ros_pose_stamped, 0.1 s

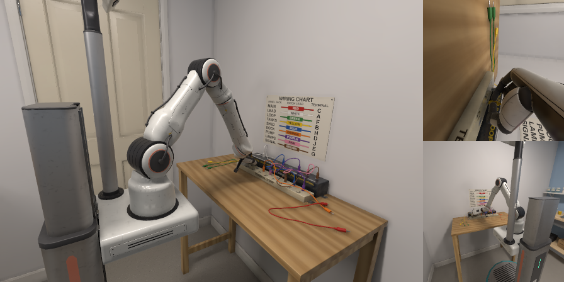R 725 257 47, 82 4 -57, -2 100 4, 0, tips 24 52 155, 27 79 157, 9 64 89, -14 61 80, -31 60 72. Base. Camera -81 -642 472, 48 84 -24, 87 -50 1
pose: {position: {x: 0.7245, y: 0.2568, z: 0.0467}, orientation: {x: 0.001, y: 0.885, z: 0.024, w: 0.464}}
gripper: {position: 0.0000}
thumb: {thumb_x: 0.0239, thumb_y: 0.0522, thumb_z: 0.1547}
index: {index_x: 0.0271, index_y: 0.0787, index_z: 0.1571}
middle: {middle_x: 0.0092, middle_y: 0.0639, middle_z: 0.0889}
ring: {ring_x: -0.0144, ring_y: 0.0612, ring_z: 0.0795}
little: {little_x: -0.0314, little_y: 0.0597, little_z: 0.0721}
base: {forward: 0.0000, left: 0.0000, turn_left: 0.000}

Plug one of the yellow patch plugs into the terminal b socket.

pose: {position: {x: 0.7248, y: 0.2565, z: 0.0435}, orientation: {x: 0.001, y: 0.886, z: 0.023, w: 0.463}}
thumb: {thumb_x: 0.0270, thumb_y: 0.0659, thumb_z: 0.1486}
index: {index_x: 0.0290, index_y: 0.0651, index_z: 0.1495}
middle: {middle_x: 0.0092, middle_y: 0.0639, middle_z: 0.0892}
ring: {ring_x: -0.0148, ring_y: 0.0611, ring_z: 0.0794}
little: {little_x: -0.0303, little_y: 0.0593, little_z: 0.0726}
base: {forward: 0.0000, left: 0.0001, turn_left: 0.000}
